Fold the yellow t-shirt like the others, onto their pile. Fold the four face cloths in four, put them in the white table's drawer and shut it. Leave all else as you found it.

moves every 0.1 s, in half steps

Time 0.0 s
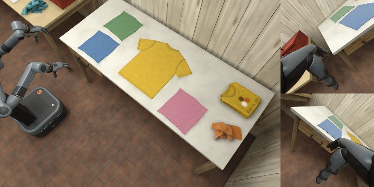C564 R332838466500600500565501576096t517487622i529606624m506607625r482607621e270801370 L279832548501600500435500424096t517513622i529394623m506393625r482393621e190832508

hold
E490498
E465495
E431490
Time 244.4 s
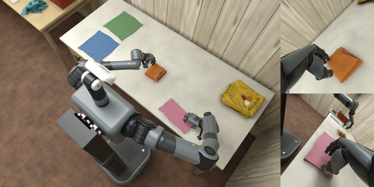C564 R570847360493599507433490573044t517517624i526576624m506577624r485577621e563739287 L505833474500600499422499438032t517478624i526430625m506429624r485429621e398783438

R500502500
hold
hold
hold
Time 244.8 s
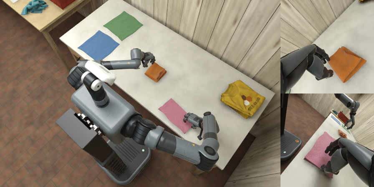C564 R570848360493599507432490573044t517517624i526576624m506577624r485577621e563739288 L505833475500600500422500437032t517478624i526430625m506429624r485429621e398783438

hold
R502510499
R500520497 L500500500
R500524497e503514513
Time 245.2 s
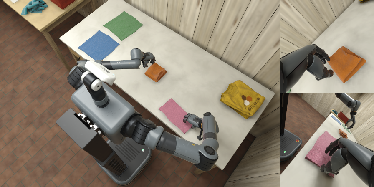C564 R570850359493599507432490573044t517517624i526576624m506577624r485577621e563741288 L505833475500600500422500437032t517478624i526430625m506429624r485429621e398783438

R500524497502500499500
R502514499
hold
hold
hold
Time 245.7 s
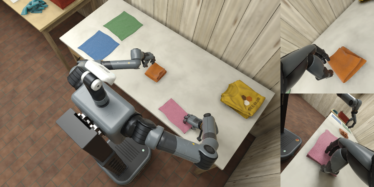C564 R570853359493599508432490573044t517517624i526576624m506577624r485577621e564742289 L505833475500600500422500437032t517478624i526430625m506429624r485429621e398783438

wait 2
R500502500
R498506501
R498506501
R500506500
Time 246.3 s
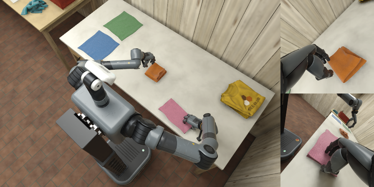C564 R570854359493599508432490573044t517517624i526576624m506577624r485577621e564743290 L505833475500600500422500437032t517478624i526430625m506429624r485429621e398783438

R500506500
R500506500
R500506500499500498500
R498506501496500498500
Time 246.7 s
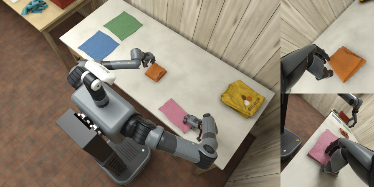C564 R570855359494600507432490573044t517517624i526577624m506577624r485577621e564744290 L505833475500600500422500437032t517478624i526430625m506429624r485429621e398783438

R498506501495500497500
R498506501496500495500
R500504500497500497500m500500501
R499504498
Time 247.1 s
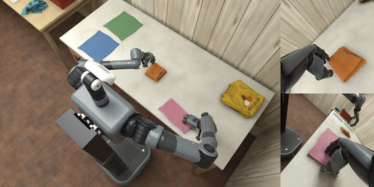C564 R570855360496600505432494573044t517517624i526576624m506577624r485577621e564743290 L505833475500600500422500437032t517478624i526430625m506429624r485429621e398783438

Ri500501501
hold
Rt500502499i500498500m500498500r500498500
R498506501t500508499i500496499r501493500
R497506503t501517497i499491498m500495499
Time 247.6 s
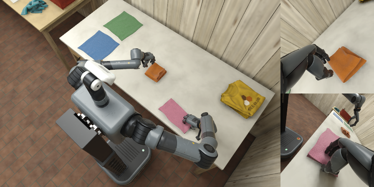C564 R570855360496600505432494573037t517521623i526574624m506575624r485573621e564743290 L505833475500600500422500437032t517478624i526430625m506429624r485429621e398783438

R498506501t502528493i499485497m500492498
R498506501t504533488i498480495m500489497r500496500
R498506501t503525490i499482496m500489498r500495500
R498506501t502515494r501494500
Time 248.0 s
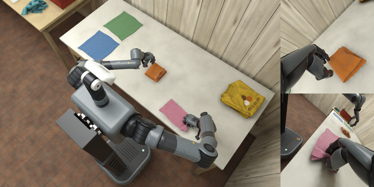C564 R569855361496600505432494573006t518543618i525564623m506566623r486567621e564743291 L505833475500600500422500437032t517478624i526430625m506429624r485429621e398783438

R498506501t501512496m500493499r500495500
R497506503t502513495i499487496m500492498r500495500
R497506503t501512495r500495500
R495506504t502516493i499485495m500491498
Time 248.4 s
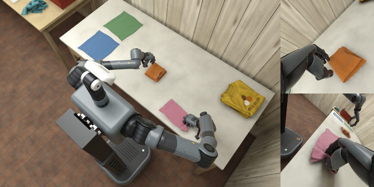C564 R569855361496600505432494573004t518542619i525562623m506563623r486561621e564743291 L505833475500600500422500437032t517478624i526430625m506429624r485429621e398783438

Rt502517493i499484495r500497500
R494506502t503520491i499483494m500491497
R494506502t503522489i499482493m500490497r500498500
R495508504t503523488i498481492r500498500
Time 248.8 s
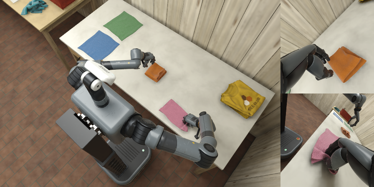C564 R568855362496600505432494573003t518542619i525561624m506562624r486559621e564743291 L505833475500600500422500437032t517478624i526430625m506429624r485429621e398783438

R494506505t503524488m500490496r500498500
Ri498481492m500490496
Ri498480492r500499500
Rm500489496
Rt503524488r500499500
hold
Rt503525487r500499500
Ri498479492m500489496r500499500
hold
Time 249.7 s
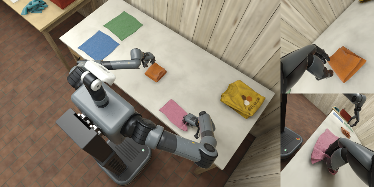C564 R568855362496600505432494573002t518542620i525561624m506561624r487556621e564743291 L505833475500600500422500437032t517478624i526430625m506429624r485429621e398783438

Rr500499500
R500500500t504527486i498479491m500488495r500498500
R495492504496500498500
R491482508493500495500
R489472512493500492500i498478491
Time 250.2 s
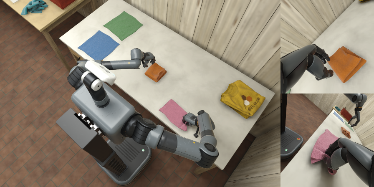C564 R567853363498600502432497573002t518542620i525561625m506561625r487555621e564741291 L505833475500600500422500437032t517478624i526430625m506429624r485429621e398783438

R488464510493500492500
R485458513491500492500
R485456516491500492500m500487495
R481456521491500492500t504528485i498478490r500499500
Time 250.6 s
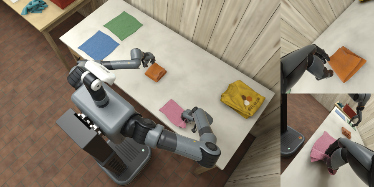C564 R564844365504600496432505573002t518542621i525560625m506560625r487554621e565733291 L505833475500600500422500437032t517478624i526430625m506429624r485429621e398783438

R477458525489500491500
R472458529488500489500i498478490
R468460530488500489500t504529485
R465466533489500491500
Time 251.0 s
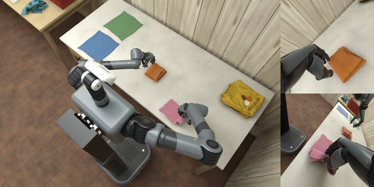C564 R559835371511599488433517572002t518542621i525560625m506560625r487554621e566729292 L505833475500600500422500437032t517478624i526430625m506429624r485429621e398783438

R465474536489500491500i498477490m500487494e509494532
R465484539488500489500r500499500e512504538
R463494540488500489500e513514542
R460502540488500489500t504530484
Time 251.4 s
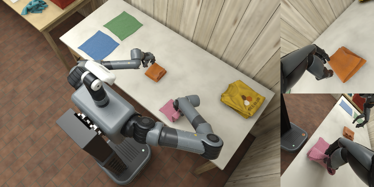C564 R552831379519596479434528570002t518542621i525560625m506560625r487553621e568730300 L505833475500600500422500437032t517478624i526430625m506429624r485429621e398783438

R463506537488500489500
R466516535488500489500
R468526533489500491500m500487494
R471532528489500491500
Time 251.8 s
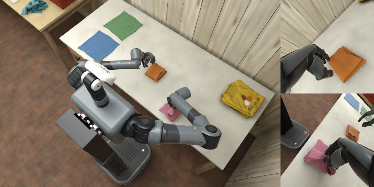C564 R545835386527592471437539567002t518542622i525560625m506560625r487553621e569736311 L505833475500600500422500437032t517478624i526430625m506429624r485429621e398783438

R474534525491500489500i498477490
R479536521491500489500
R482538516491500492500
R485536513492500494500t504531483m500487494r500499500
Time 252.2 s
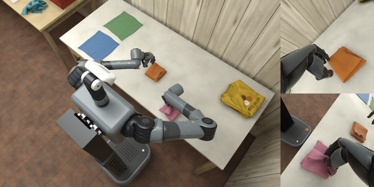C564 R541842391533587464440549564002t518541622i525559625m506559625r487553621e568743322 L505833475500600500422500437032t517478624i526430625m506429624r485429621e398783438

R489534512493500492500
R491532508495500494500
R492526507495500494500i498477490
R495516504
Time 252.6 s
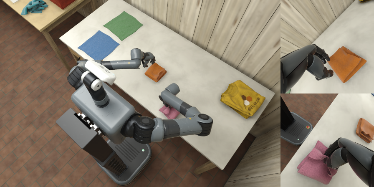C564 R539849393537584460443554561002t518541622i525559625m506559625r487552621e566749328 L505833475500600500422500437032t517478624i526430625m506429624r485429621e398783438

hold
hold
hold
hold
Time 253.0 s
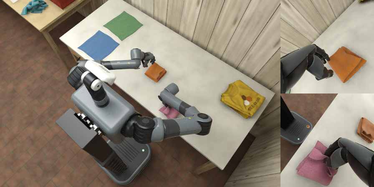C564 R539850393537584460443555561002t518541622i525559625m506559625r487552621e566749329 L505833475500600500422500437032t517478624i526430625m506429624r485429621e398783438

R502500499
hold
R502502499
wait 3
R498500501t503529485i498479491m500489495r500501500
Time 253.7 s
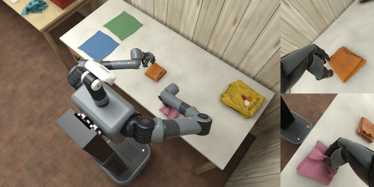C564 R539850393537584460443555561002t518541622i525559625m506559625r487552621e566749329 L505833475500600500422500437032t517478624i526430625m506429624r485429621e398783438

R495500504501500502500t501515493i499488495m500493497r500504500
R494498508507500508500t499494500i500502499m500504499r499508500
R491498511513500512500t499493502i500501500m500501500
R486498515519500518500t499487502i501506500m500507500r499509500
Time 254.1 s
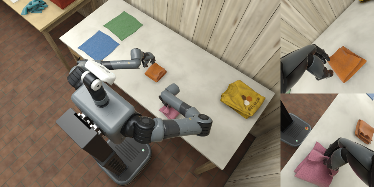C564 R537850394533587464441549564009t517536622i525561625m506561624r486558621e566749327 L505833476500600500422500437032t517478624i526430625m506429624r485429621e398783438

R480500520523500520500t499482501i501512500m500512500r499513500e503500479
R476502524524500522500t500479499i501515499m500516499
R474504528525500523500t500489500i501510500m500510500r499511500
R474502531525500523500t500497500i500504500m500503500
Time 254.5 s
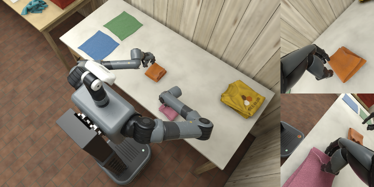C564 R532850400518596480434527570043t517516623i526575624m506576624r485571621e567751323 L505833475500600500422500437032t517478624i526430625m506429624r485429621e398783438

R474498531525500523500t500504500i500499500m500498500r500502500
R477490531523506520500i500498500
R479482531517514517500t500504500i500498500m500498500r500498500
R485468534512522511500t500504500m500500501r500496500
